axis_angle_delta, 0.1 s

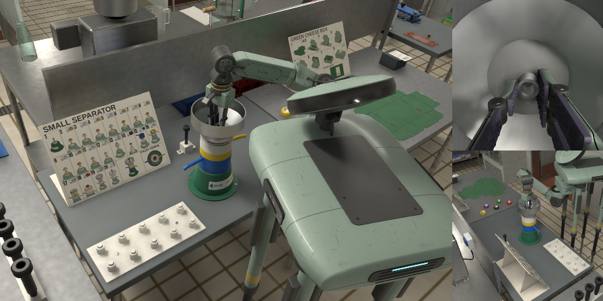R 516 176 288, 0 0 -100, 79 62 0, 24. Base. Camera -557 498 1130, 72 -24 -65, -26 -96 8

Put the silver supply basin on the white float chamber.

position: 0.1 -0.1 -0.2; rotation: -0.75 -0.66 -0.03 0.1; gripper: 1.4
base: 0.0 0.0 0.0
